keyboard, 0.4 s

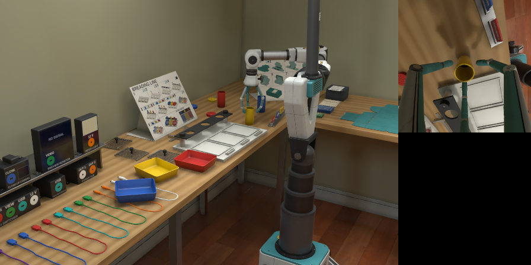R 286 861 2622, 0 100 0, 16 0 -99, 68, tips 0 -40 199, 35 20 200, -35 20 199. Base. Camera 1794, 0 35 93, 100 0 0

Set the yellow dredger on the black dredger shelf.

> x21 thumb 0 13 0 index -11 -6 0 middle 10 -6 0
